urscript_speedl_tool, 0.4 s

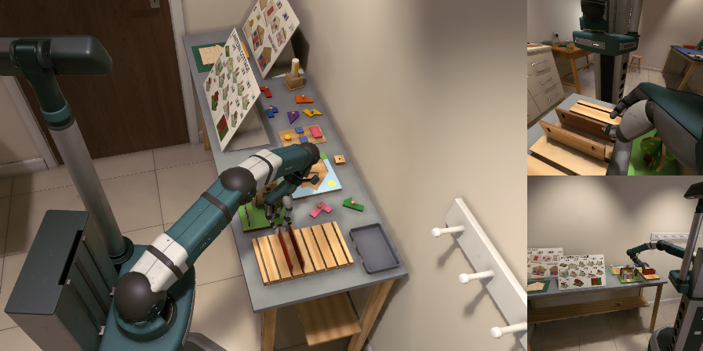R 68 1199 822, 11 80 -58, -97 -3 -23, 6, tips 15 32 124, 16 62 125, 6 44 74. Base. Camera 2072, 1 76 65, 100 -1 0

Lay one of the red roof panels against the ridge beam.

speedl(in_tool([-0.049, -0.002, 0.069, 0.00, 0.00, 0.00]), a=5)
rq_move(239)
set_thumb([0.000, 0.000, 0.000])
set_index([0.000, 0.000, 0.000])
set_middle([0.000, 0.000, 0.000])
set_base([0.000, 0.000, 0.000])
